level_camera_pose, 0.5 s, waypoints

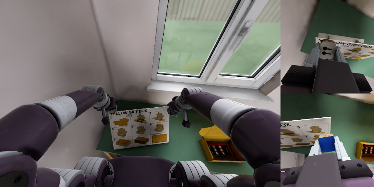R 192 447 325, 1 92 39, 98 -10 19, 39. L -168 447 336, 2 92 39, 99 -6 9, 41. Base. Camera 1523, 0 69 72, 100 0 0
R548612331501592539598490519039 L458612334502592539599494509041 B500500500

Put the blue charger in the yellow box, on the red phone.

R548612331501592539598490519037 L458611334501592539599495509038 B466412500
